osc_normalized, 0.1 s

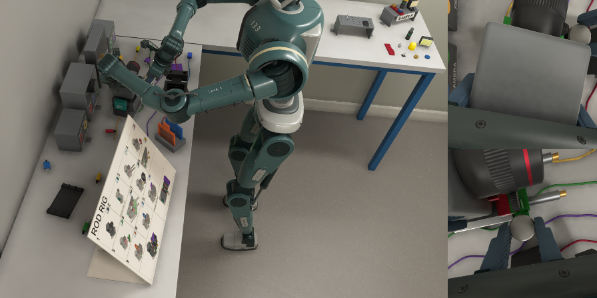R 480 -39 95, 42 -7 -90, -17 -99 0, 31. L 562 25 102, -8 -45 -89, -99 17 0, 82. Base. Camera 244 1196 1226, -5 -63 -77, -99 -5 10

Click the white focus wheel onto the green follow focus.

[0.001, -0.001, -0.036, 0.000, 0.000, 0.000, 0.63, 0.000, 0.000, -0.006, 0.000, 0.000, 0.000, -0.25, 0.000, 0.000, 0.000]
